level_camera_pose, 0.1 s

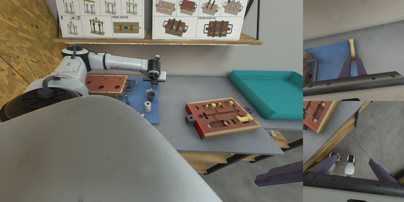R 303 301 -22, 0 100 0, 61 0 -79, 128. L 23 425 589, 5 79 61, 100 0 -9, 19. Base. Head 52 46. Camera 468, 0 71 70, 100 0 0
R576575245500600500561500421128 L506606397505579561600500491019 B500500500 E500500

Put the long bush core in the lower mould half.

R576575244 L508599394509579561599500485000
